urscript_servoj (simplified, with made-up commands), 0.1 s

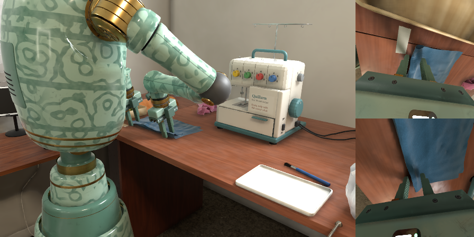R joints 60 21 -96 115 69 -107 29, 347 -30 20, 26 3 -97, 94 21 26, 30. L joints 54 46 -97 133 61 -107 49, 305 170 20, 25 5 -97, 94 21 26, 30. Torso joints 317. Base. Camera -243 -908 416, 56 77 -31, 81 -59 0
right: servoj([1.0437, 0.3598, -1.6755, 2.0053, 1.1968, -1.8723, 0.5066])
right: rq_move(186)
left: servoj([0.9494, 0.7960, -1.6889, 2.3183, 1.0680, -1.8646, 0.8552])
left: rq_move(186)
set_torso([0.317])
set_base([0.000, 0.000, 0.0000])

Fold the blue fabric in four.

right: servoj([1.0805, 0.3539, -1.6494, 2.0385, 1.3060, -1.9399, 0.5796])
left: servoj([0.9935, 0.8122, -1.6673, 2.3669, 1.1686, -1.8936, 0.8331])
